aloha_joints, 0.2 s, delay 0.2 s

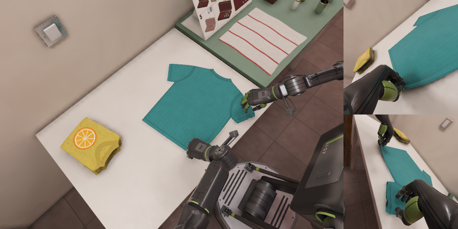R joints -3 65 -30 136 31 -52 30, 333 -212 34, 4 2 -100, 87 49 5, 22, tips 12 28 122, 25 65 128, 3 65 126, -12 65 121, -27 67 109. L joints 71 36 -103 119 -154 77 -85, 427 89 29, 0 0 -100, -100 3 0, 0, tips 15 -49 121, 22 -57 126, 3 -54 125, -12 -49 122, -27 -51 109. Torso joints 434. Base. Camera 349 332 942, 27 -32 -91, -82 -57 -4
[1.241, 0.632, -1.806, 2.071, -2.685, 1.335, -1.488, 0.00, 0.015, -0.049, 0.121, 0.022, -0.057, 0.126, 0.003, -0.054, 0.125, -0.012, -0.049, 0.122, -0.027, -0.051, 0.109, -0.047, 1.139, -0.516, 2.369, 0.545, -0.901, 0.523, 0.23, 0.012, 0.028, 0.122, 0.025, 0.065, 0.128, 0.003, 0.065, 0.126, -0.012, 0.065, 0.121, -0.027, 0.067, 0.109, 0.434, 0.000, 0.000, 0.000]

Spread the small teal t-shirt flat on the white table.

[1.241, 0.632, -1.806, 2.072, -2.685, 1.337, -1.488, 0.00, 0.020, -0.076, 0.104, 0.019, -0.034, 0.115, 0.005, -0.044, 0.120, -0.012, -0.049, 0.122, -0.027, -0.051, 0.109, 0.055, 1.251, -0.601, 2.301, 0.839, -0.728, 0.196, 0.31, 0.013, 0.024, 0.123, 0.022, 0.070, 0.127, 0.003, 0.069, 0.126, -0.012, 0.069, 0.121, -0.027, 0.072, 0.109, 0.434, 0.000, 0.000, 0.000]
